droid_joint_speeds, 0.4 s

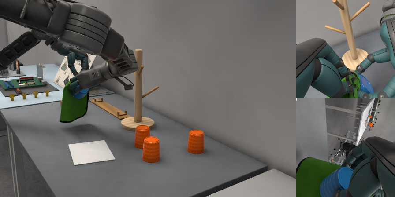R joints 68 35 -94 80 -38 74 -1, 448 -21 976, 3 88 -47, -99 -2 -10, 42, tips 17 16 124, 22 73 126, 3 73 126, -12 62 120. L joints 15 17 -38 123 12 -83 51, 456 7 1015, -1 -34 -94, -100 6 -1, 2, tips 16 -33 125, 22 -51 126, 4 -49 126, -12 -47 122. Torso joints 453. Base. Camera 7 -1094 1262, 55 79 -27, 82 -57 2

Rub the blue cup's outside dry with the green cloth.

[0.15, 0.14, -0.03, 0.31, -0.44, -0.11, -0.30, 0.72, 0.000, 0.000, 0.000, 0.000, 0.000, 0.000, 0.000, 0.000, 0.000, 0.000, 0.000, 0.000, 0.00, 0.00, 0.00, 0.00, 0.00, 0.00, 0.00, 1.00, 0.000, 0.000, 0.000, 0.000, 0.000, 0.000, 0.000, 0.000, 0.000, 0.000, 0.000, 0.000, 0.000, 0.000, 0.000, 0.000]
